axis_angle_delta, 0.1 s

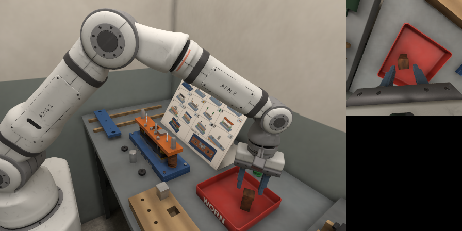R 597 -305 80, 1 0 -100, -59 81 0, 45. Base. Camera 187 -529 490, 48 76 -44, 85 -52 4

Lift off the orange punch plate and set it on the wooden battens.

position: -0.5 1.6 3.6; rotation: -0.10 -0.01 1.00 5.0; gripper: 7.4
base: 0.0 0.0 0.0
